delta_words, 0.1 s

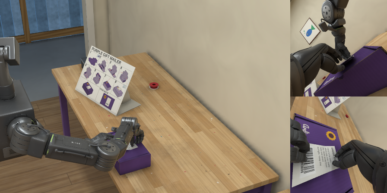R -57 1249 1708, 0 100 0, 27 0 96, 11, tips 14 28 105, 18 51 105, 3 51 105, -10 52 102, -23 54 92. L -151 1236 1673, 69 64 34, -57 77 -29, 14, tips 13 -25 104, 18 -52 105, 3 -52 105, -10 -51 102, -23 -53 92. Base. Camera 2118, 0 50 87, 100 0 0

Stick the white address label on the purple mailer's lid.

R down 4 near 1 tipaway 0 open 2t497499500i500500500m500501500r500500500l500501500 L left 5 up 1 near 1 tipaway 0 open 2t499500500i500500500m500500500r499499500l500499500 B500500500
